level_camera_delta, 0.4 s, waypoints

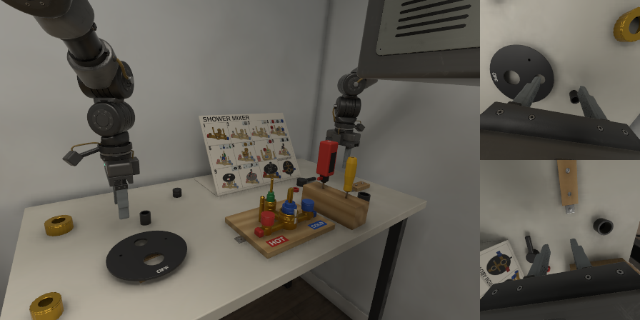R 385 273 929, 0 100 0, 64 0 -77, 40. L -270 291 554, 0 100 0, -52 0 85, 73. Base. Camera 386, 1 29 96, 100 -4 0

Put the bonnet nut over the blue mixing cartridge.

R500500500 L500500500 B544500500
